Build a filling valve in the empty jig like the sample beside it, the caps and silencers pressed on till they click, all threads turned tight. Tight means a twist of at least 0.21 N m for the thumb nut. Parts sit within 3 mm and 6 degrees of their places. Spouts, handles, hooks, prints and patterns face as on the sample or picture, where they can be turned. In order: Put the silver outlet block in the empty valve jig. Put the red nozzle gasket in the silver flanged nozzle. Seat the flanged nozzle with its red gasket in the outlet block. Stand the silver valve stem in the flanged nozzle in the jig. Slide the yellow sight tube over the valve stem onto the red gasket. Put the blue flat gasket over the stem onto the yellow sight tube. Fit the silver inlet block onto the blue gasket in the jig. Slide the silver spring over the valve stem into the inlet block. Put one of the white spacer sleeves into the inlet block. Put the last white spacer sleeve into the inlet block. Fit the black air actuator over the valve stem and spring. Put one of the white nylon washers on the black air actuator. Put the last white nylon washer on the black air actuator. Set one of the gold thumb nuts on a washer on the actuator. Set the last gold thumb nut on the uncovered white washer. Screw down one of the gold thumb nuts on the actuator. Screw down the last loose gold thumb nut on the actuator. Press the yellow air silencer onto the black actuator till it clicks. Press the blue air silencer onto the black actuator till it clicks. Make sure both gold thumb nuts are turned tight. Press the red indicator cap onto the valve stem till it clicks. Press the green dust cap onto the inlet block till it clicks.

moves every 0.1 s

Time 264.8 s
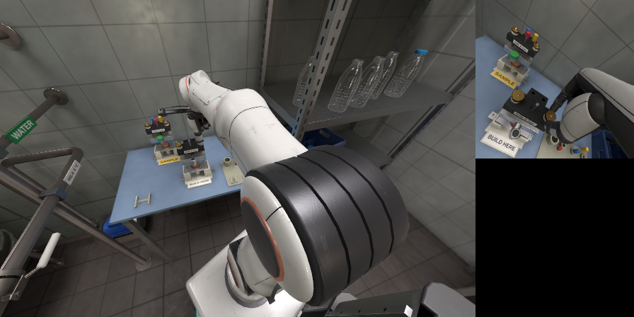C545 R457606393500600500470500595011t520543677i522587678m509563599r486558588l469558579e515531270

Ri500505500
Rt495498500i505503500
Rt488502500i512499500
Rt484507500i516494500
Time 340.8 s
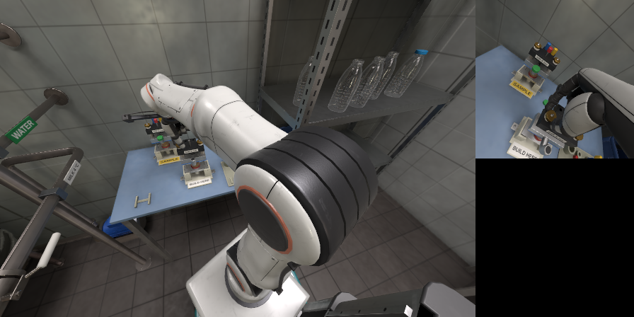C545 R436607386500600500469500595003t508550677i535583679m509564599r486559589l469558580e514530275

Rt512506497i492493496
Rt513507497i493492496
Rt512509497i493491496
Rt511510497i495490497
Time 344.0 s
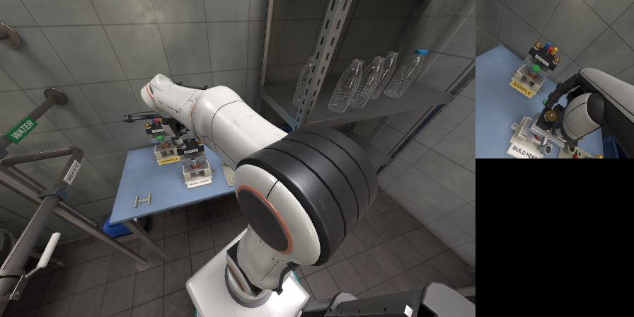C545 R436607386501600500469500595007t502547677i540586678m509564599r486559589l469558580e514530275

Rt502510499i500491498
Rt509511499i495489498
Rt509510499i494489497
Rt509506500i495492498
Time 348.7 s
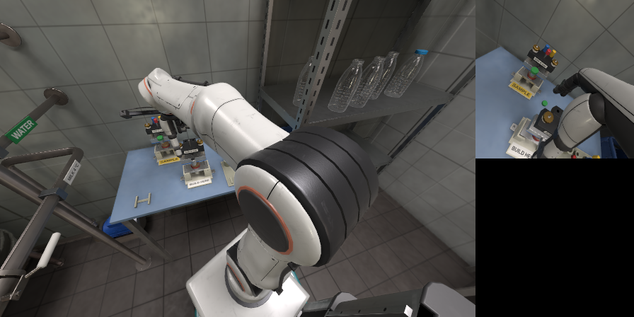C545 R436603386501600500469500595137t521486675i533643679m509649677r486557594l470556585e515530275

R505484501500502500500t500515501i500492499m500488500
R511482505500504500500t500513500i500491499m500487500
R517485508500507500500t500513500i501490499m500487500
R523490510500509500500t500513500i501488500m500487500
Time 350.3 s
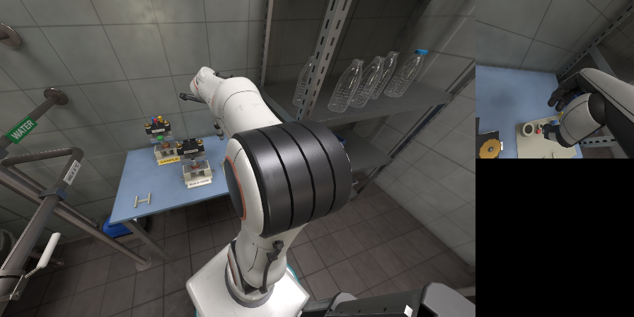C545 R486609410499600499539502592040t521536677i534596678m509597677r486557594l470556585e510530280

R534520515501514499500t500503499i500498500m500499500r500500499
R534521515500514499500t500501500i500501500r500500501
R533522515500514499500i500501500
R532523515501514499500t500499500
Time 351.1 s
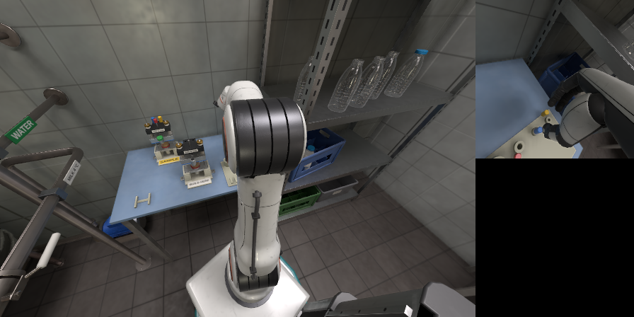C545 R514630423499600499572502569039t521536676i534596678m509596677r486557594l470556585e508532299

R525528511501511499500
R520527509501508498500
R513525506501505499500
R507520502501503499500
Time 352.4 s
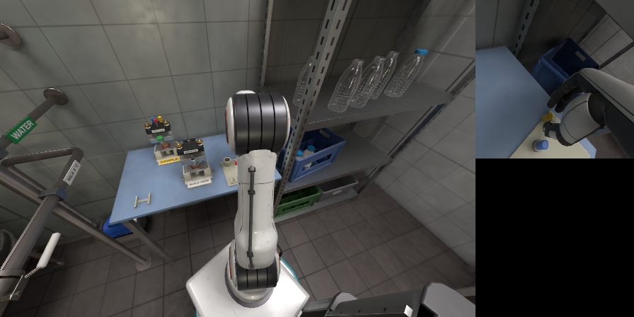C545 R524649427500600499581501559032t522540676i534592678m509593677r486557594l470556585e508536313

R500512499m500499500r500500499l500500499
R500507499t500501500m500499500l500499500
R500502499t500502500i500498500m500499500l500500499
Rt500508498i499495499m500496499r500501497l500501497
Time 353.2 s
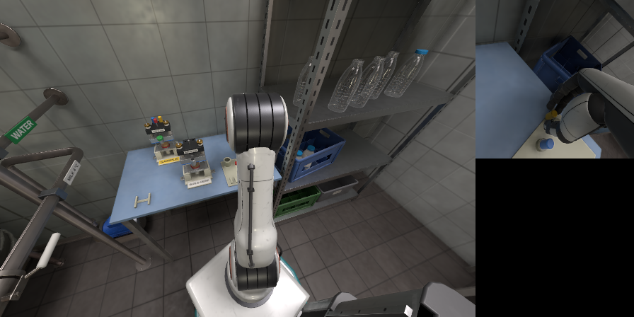C545 R524653427500600499581501559022t521545677i533587678m509588678r486557594l469556584e507537314

Rt500505500i500494500m500495500
Rt500504500i500495500m500495500
Rt500504500i500494500m500495500
Rt500504500i500494500m500495500
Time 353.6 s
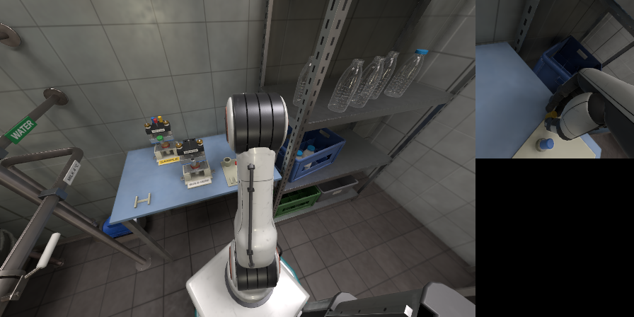C545 R524653427500600499581501559010t522550677i534581678m509581678r486557593l469556584e507537314

Rt500499500i500499500m500495500
Rt500504499i499498499m500499499
Rt501510497i499496498m500498498r500500497l501500498
Rt501512496i499495498m500497498r500500496l501501496
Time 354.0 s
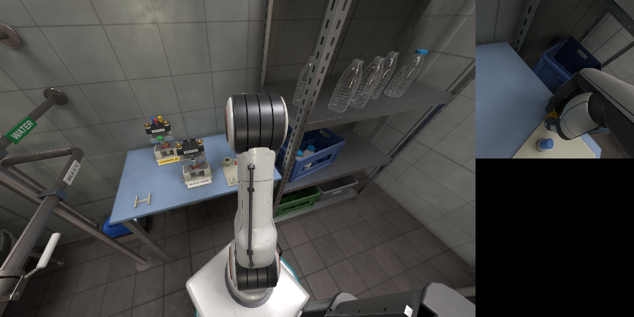C545 R524653427500600499581501558008t521550677i534579678m509580678r486557593l470556584e507537314

Rt501510497m500496498r500500496
Rt501510497i499494498m500495498r500500496l501501496
Rr500500496l501501497
Rr500501496l501501497
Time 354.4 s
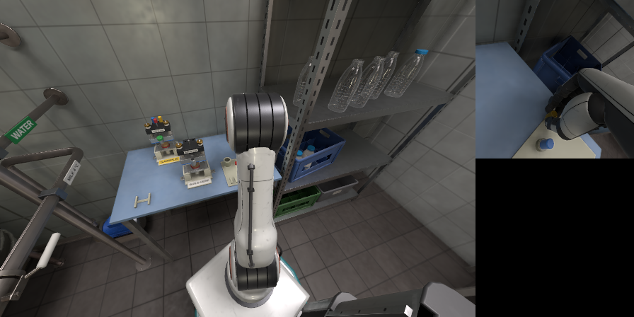C545 R524653427500600499581501559007t522551676i534579678m509580678r486557587l470557578e507537314

Rr499501496l500501497
hold
R500497499r499501496l500501497
R499488499
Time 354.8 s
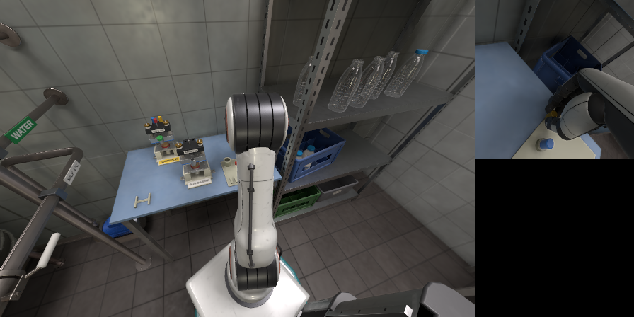C545 R524653427500600499581501559007t522551676i534579678m509580678r486558583l469559575e507537314

R496478498l500501497
R488470495r500502498
R479467491500499500500
R470466489500497500500t501511497r500502499
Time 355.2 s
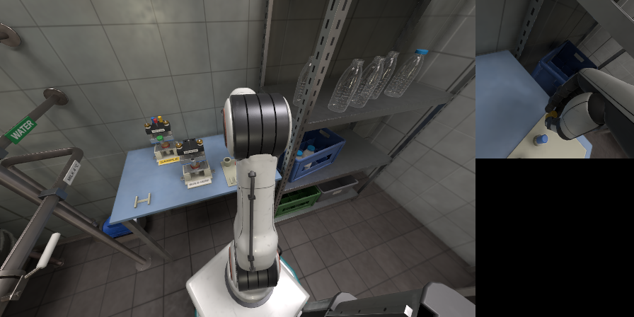C545 R519641425500600500581500559007t522551676i534579678m509580678r486560580l469560572e507534308

R465466487500497500500t501512497i498493498m499494497
R462467486499497500500t501513496m499493497
R461468486499497501500i498492497
R460470486499497501500t502513496
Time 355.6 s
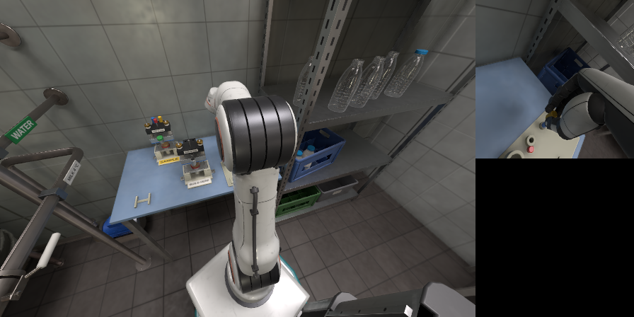C545 R503627420500600500578499562006t521552676i534578678m508579678r486560580l469560572e505532299

R459471485499496501500
R458472485499496500500
R458473484499496500500
R458475485499497501500
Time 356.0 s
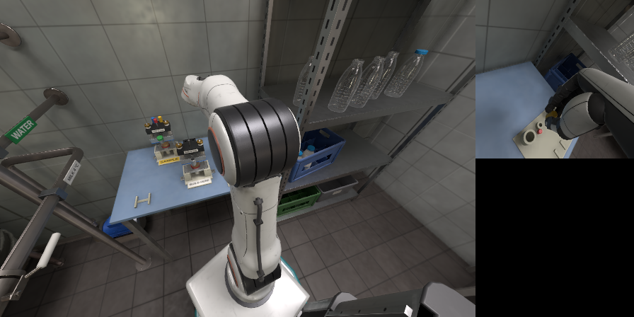C545 R485615413501600500575499566006t522551676i534578678m508579678r486561580l469560572e504531294

R458475485499497501500
R458476485499496501500
R457477484499496501500
R457480484499496501500
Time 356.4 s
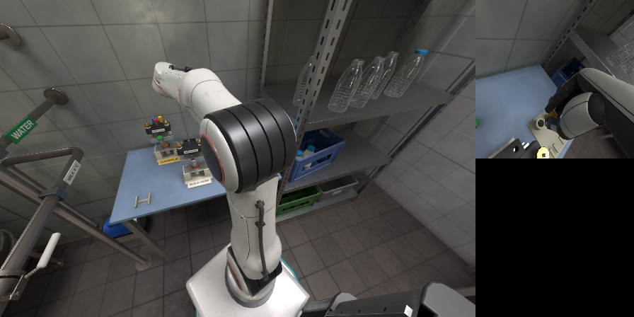C545 R466604407501600500571499570006t522551676i534578678m508579678r486561580l469560572e502531293

R459483485499497501500
R464487487499497501500
R470493489499497501500
R481503493
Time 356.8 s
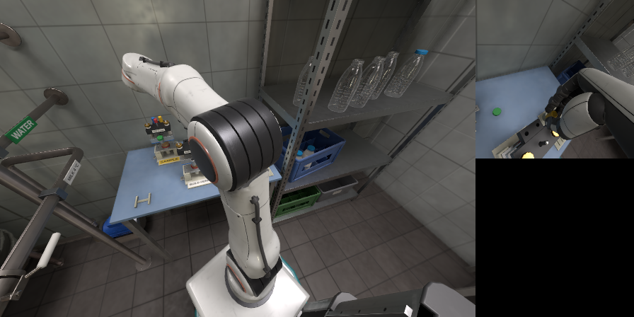C545 R450598401501600500568500573006t522551676i534578678m508579678r486561580l469560572e499532295

R490509496
R496508499
hold
hold
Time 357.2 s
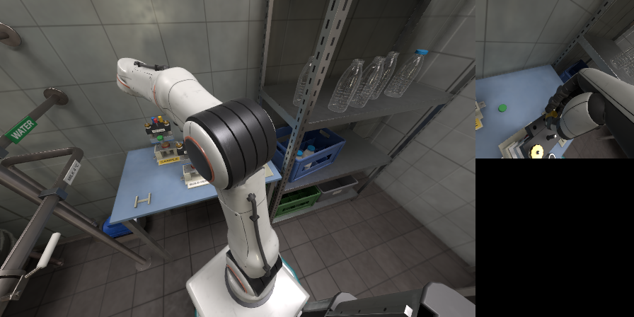C545 R447601400500600500568500573006t522551676i534578678m508579678r486561580l469560572e497532295

R501499499
R501499499500499500500
hold
R501500499
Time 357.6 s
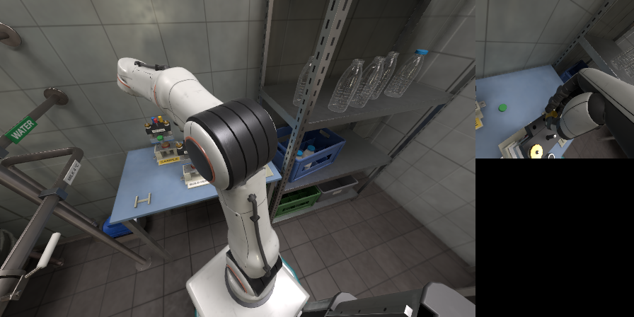C545 R447601400500600499567500574006t522551676i534578678m508579678r486561580l469560572e498532295

R501502500
R501504500
R501505500
R501505499
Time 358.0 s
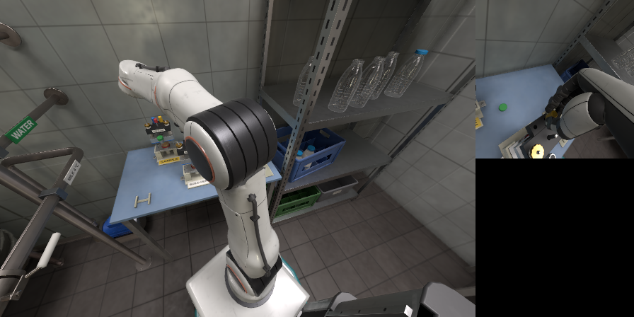C545 R447603400500600499567500574006t522551676i534578678m508579678r486561580l469560572e498532295

R501505499
R501505499
R501504500
R501503500
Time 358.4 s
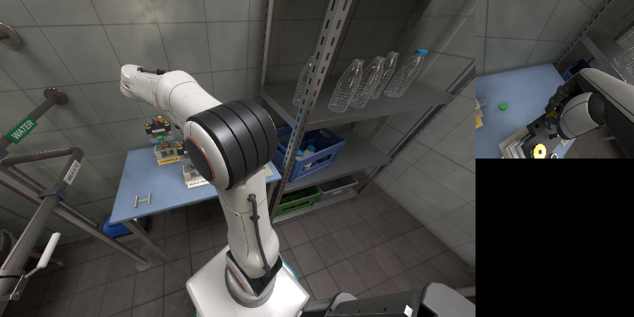C545 R447605400500600499567500574006t522551676i534578678m508579678r486561580l469560572e498532295

hold
hold
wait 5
R502500499t502518494i498491496m500492496
R502502499t502524492i497488496m500489495
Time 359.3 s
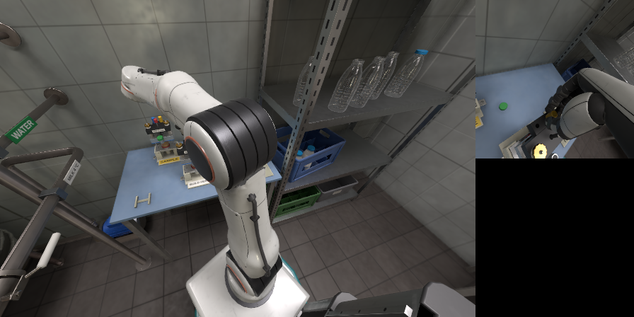C545 R448606400500600499567500574006t522552676i534578678m509579678r486561580l469560572e498532295

R501504500
R501505500i497488496
R501507500t503524491
R501510499
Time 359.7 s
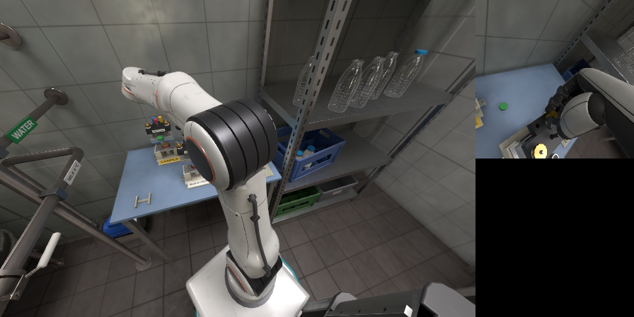C545 R447606400500600500567500574005t521552676i533578678m509579677r486561580l469560572e498532295

R501512499
R502514498
R500500501
hold
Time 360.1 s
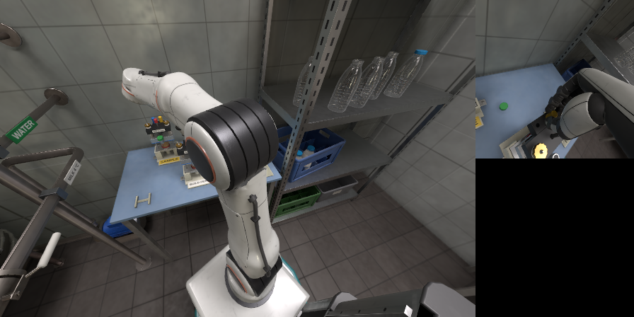C545 R443607397500600500568500574005t522552676i533578678m509579678r486561580l469560572e493533292

R501500501500500500500
hold
hold
hold
R501499502t502522493i498489496m499490496
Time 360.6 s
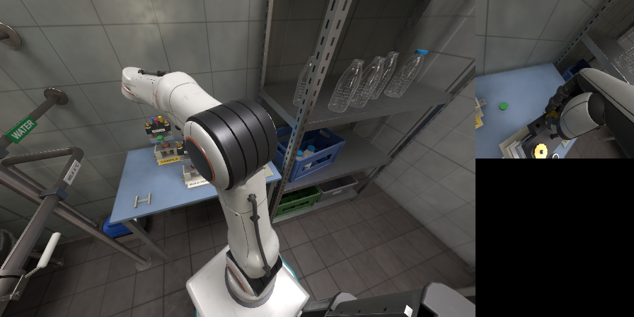C545 R447606400500600500567500574005t522552676i533578678m509579678r486561580l469560572e498532295

R501497502t502520494i498490496m499491496
Rt502519494i498491497m499492496
Rt502518494i498492497m499493496
Rt502517494
Rm500494497
Rt502516495i499493497
hold
R501499500
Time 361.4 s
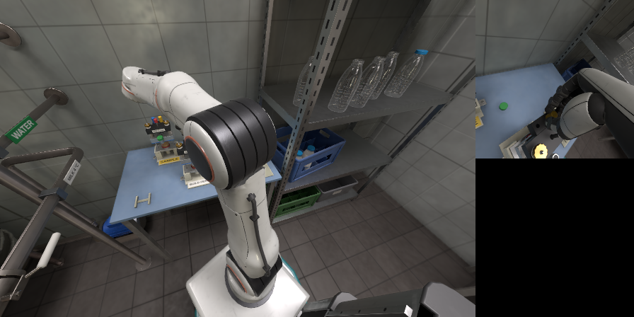C545 R447606400500600499567500574006t521551676i534577678m509578678r486561580l469560572e497532295

hold
R501499500
hold
R501499500
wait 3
Rt502515495i498494498
Rt501507498i499497499m500497499
Rt500499500i501500500m500501500
Ri500501500
Rt500499500i500502500m500502500r501500500l499500500
Rt500499500i500503500m500502500
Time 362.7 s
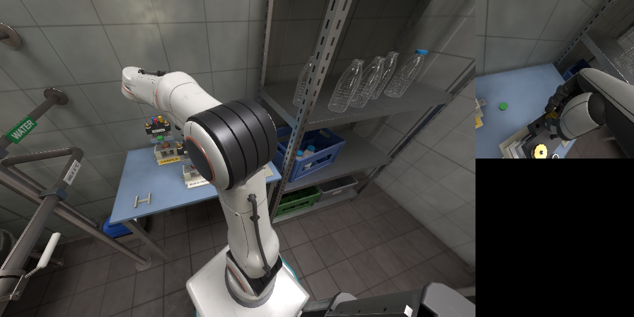C545 R448606400500600500567500574010t521549677i534579678m509580678r486561580l468560572e498532295

Rt500497500i500503500m500504500
Rt500494500i500508500m500508500r499497504l502498505
Rt500496500i499507500m500506500r499497509l501499504
Rt500499500r499500507l501499506
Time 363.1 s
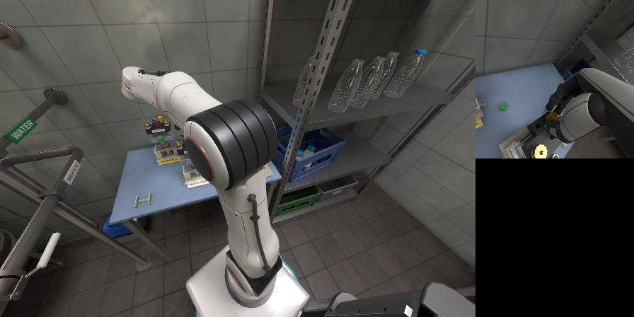C545 R448606400500600500567500574022t521544677i534586678m509587678r486558584l469558576e498532295

Rr500499504l500499503
Rt500502500r500500503l502497505
Rt500501500r500500503l501498504
Rr500500503l501499504
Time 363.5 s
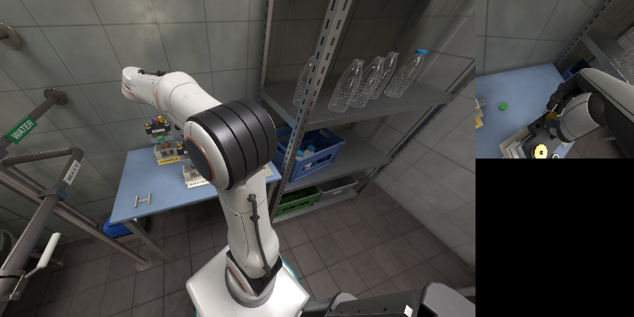C545 R448606400500600500567500574021t521545677i534587678m509588678r486558590l470555581e498532295

Rr500500503
Ri500501500l500500502
R501492500t500494500i500506500m500506500r500500502
R500481501t500491500i500509500m500509500
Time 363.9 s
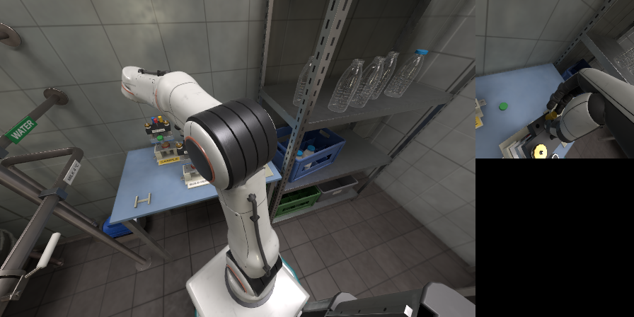C545 R447605400500600500567500574025t521544677i534589678m509589678r486558593l470555584e498532295

R504475501
R509477502
R517485504
R525494506
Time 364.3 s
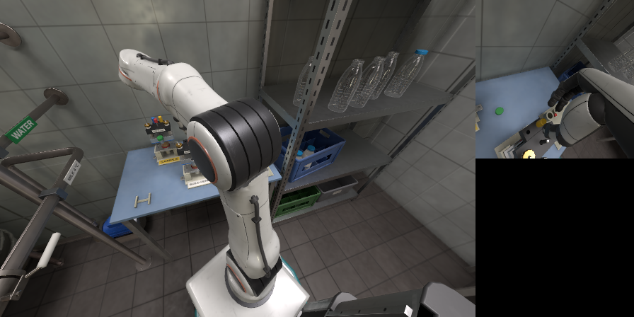C545 R451596402500600500567500574039t521536677i534597678m509597678r486558594l469555584e499532294

R533504507
R540512509
R544518510
R544521510
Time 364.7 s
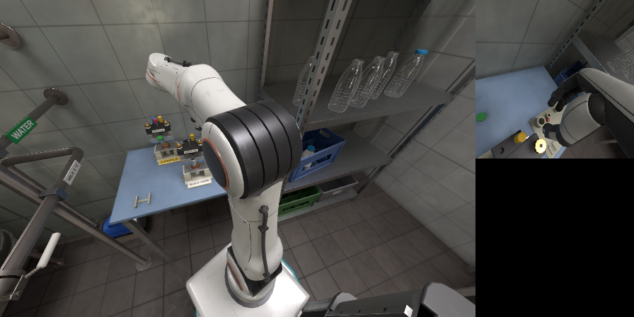C545 R467601406500600499567501574039t521536677i534597678m509597678r486558594l469555584e504531290

R543523510
R543526510
R541527510501501499500
R540529509
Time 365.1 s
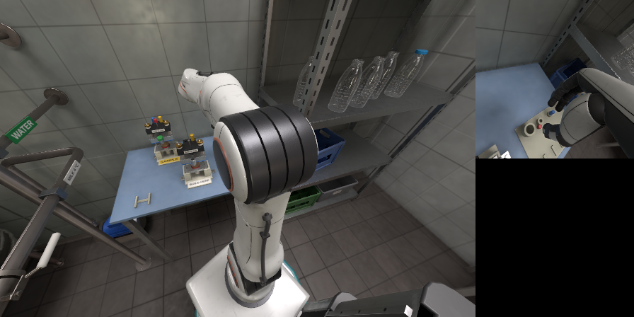C545 R486612410499600499567501574039t521536677i534597678m509597678r486558594l469555584e507530289

R539530509
R538531509
R537534509
R535536508
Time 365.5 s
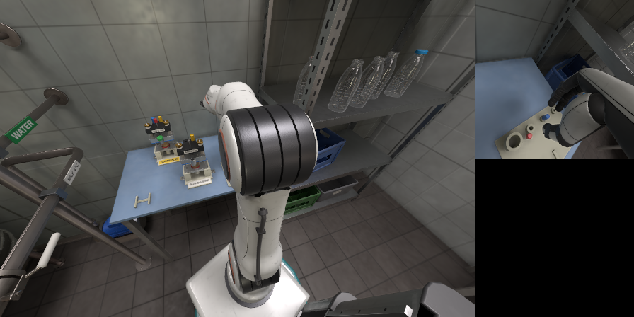C545 R503626414499600499568502574039t521536677i534597678m509597678r486558594l469555584e508531291

R530535506
R524535505
R516530503
R507523501
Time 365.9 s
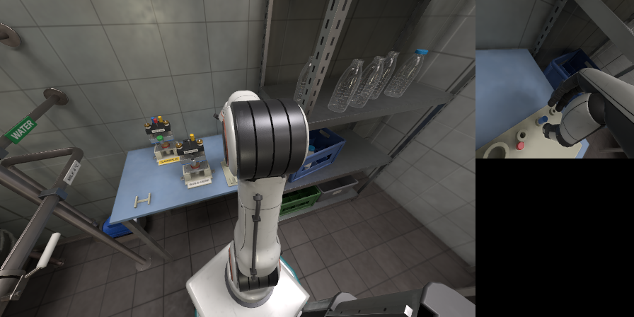C545 R513641417499600499568501574039t521536677i534597678m509597678r486558594l469555584e508532297

R502513500
R500506500
hold
hold
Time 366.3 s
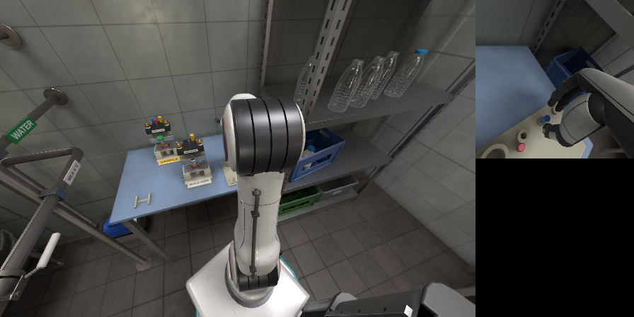C545 R514645417500600500568501573039t521536677i534597678m509597678r486558594l469555584e508532299

hold
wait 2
R499499499
hold
hold
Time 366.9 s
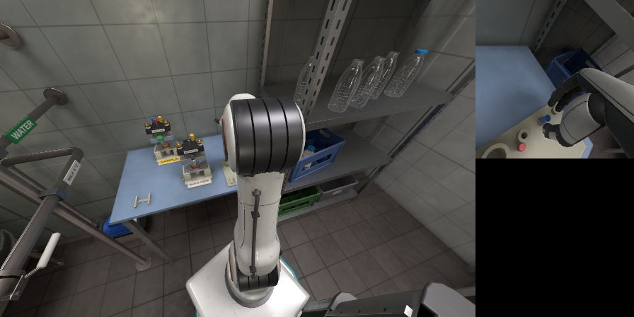C545 R513645417500600500568500573039t521536677i534597678m509597678r486558594l469555584e508532298

R500501500t500502500
R500508499t500506500i500495500m500495500
R501515499
R501517499i500495500m500495500
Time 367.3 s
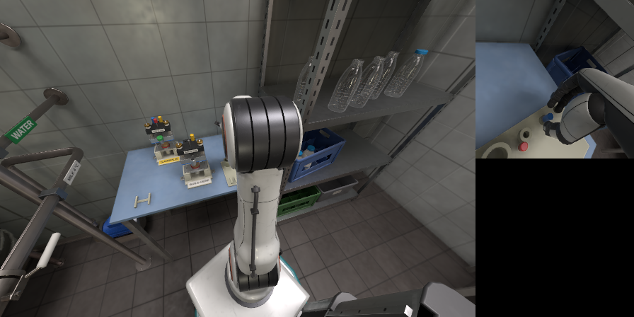C545 R514649417500600499568500573029t521542677i534592678m509592678r486558594l469555584e507532300

R500514499t501504499i500499500m500499500r500500499
R500507499t501500500i500499500m500499500r500499500
Rt500499500
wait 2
Rt500504500i500495500m500495500
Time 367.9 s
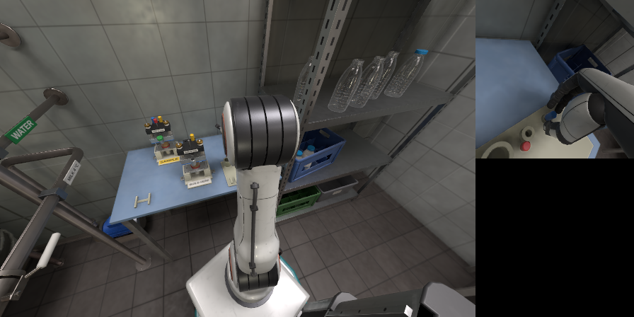C545 R514652417500600500568500573028t521542677i534591678m509591678r486557594l470555584e507533302

hold
Rt500504500i500495500m500495500
Rt500504500i500495500m500495500
Rt500504500i500495500m500495500
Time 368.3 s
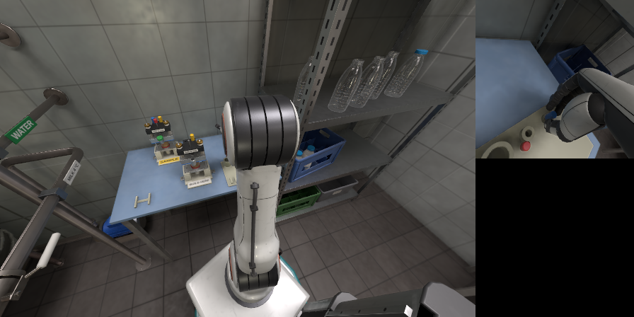C545 R514652417500600500568500573016t522547677i534584678m509584678r486557594l470555584e507533302

Rt500504500i500495500m500495500
Rt500504500i500495500m500495500
Rt499500500i500494500m500495500
Rt500503499i500498499m500499499
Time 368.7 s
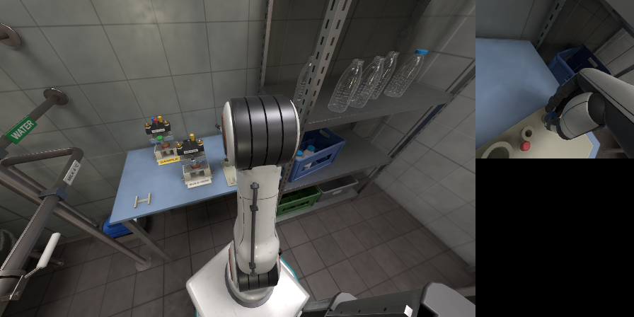C545 R514652417500600500568500573009t522549677i534579679m509579679r486557594l470555584e507533302

Rt500509497i499498498m500498498r500501497l501500498
Rt501515496i498497498m500496497r500500496l501501496
Rt501514496i498494498m500494497r500500496
Rr500500496l501501496
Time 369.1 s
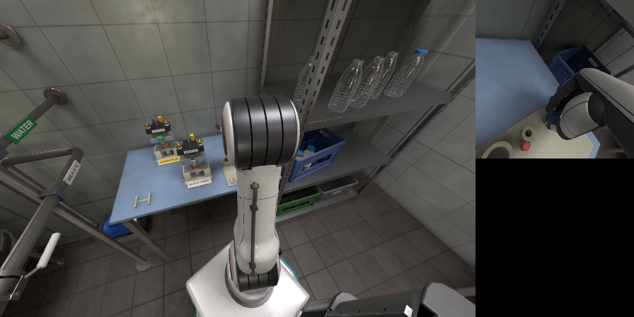C545 R514652417500600500568500573007t522552676i533580678m509580678r486557590l470556581e507533302

Rr500500496l501501497
Rr500501496l501501497
Rr500501496l500501497
hold
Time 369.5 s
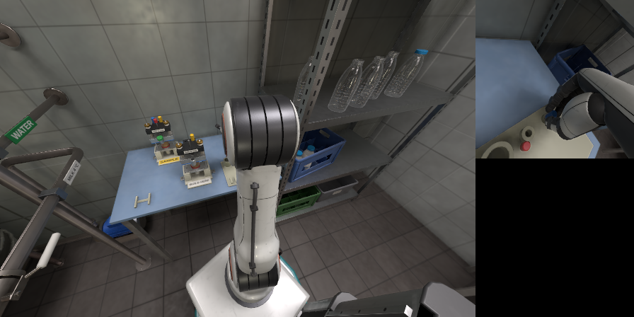C545 R514652417500600500568500573007t522552676i533579678m509580678r486558585l470558577e507533302

R499494499r499501496l500501497
R499483499500499500500
R495472498500497500500r499501497l500501497
R487465496500494500500
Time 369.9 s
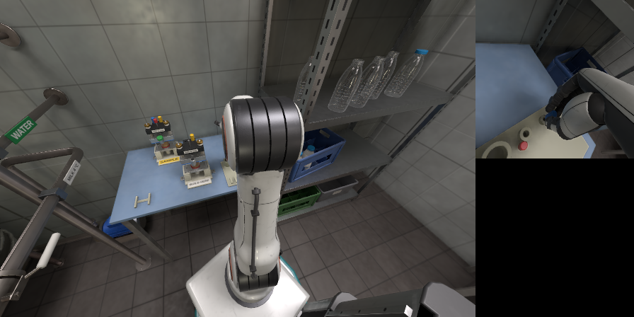C545 R513645416500600500566500575007t522552676i533579678m509580678r486558581l469559574e508532298

R478461494500491500500r500502498
R472460492500489500500
R468461491499487500500
R466462490499486500500
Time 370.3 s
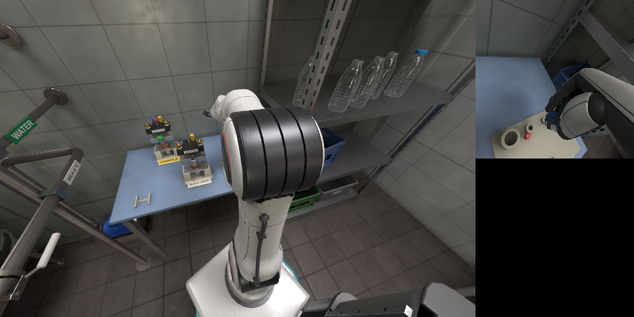C545 R501629413501600500553499585007t522552676i533579678m509580678r486560580l469559572e509530287

R465464490499486501500
R463464490499485501500
R462465490499484501500
R462467490500484501500
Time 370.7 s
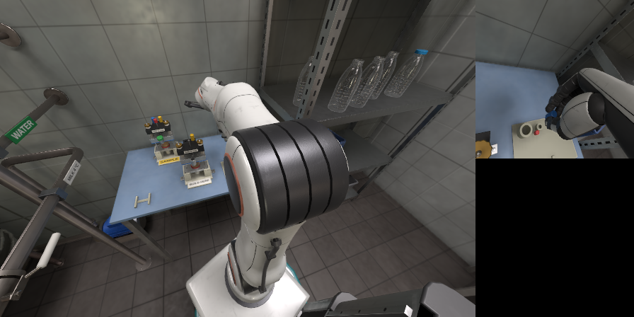C545 R485613409501600500533500594007t522552676i533579678m509580678r486560580l469559572e511530280

R462469489499484501500
R461469489499484501500
R459470489499483501500
R457472489499482501500
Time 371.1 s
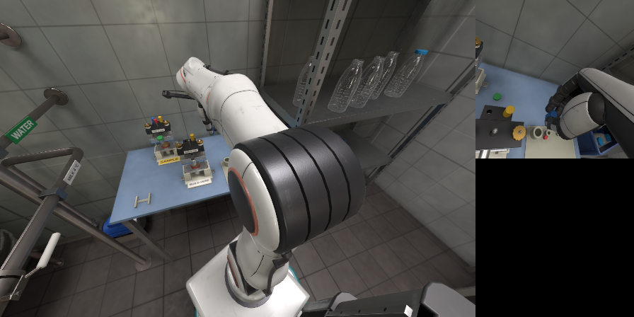C545 R468599405502600500509500600007t522552676i533579678m509580678r486560580l469559572e512530277

R457476489500482501500
R456481488500482502500
R459488489499483502500
R465496491499486501500
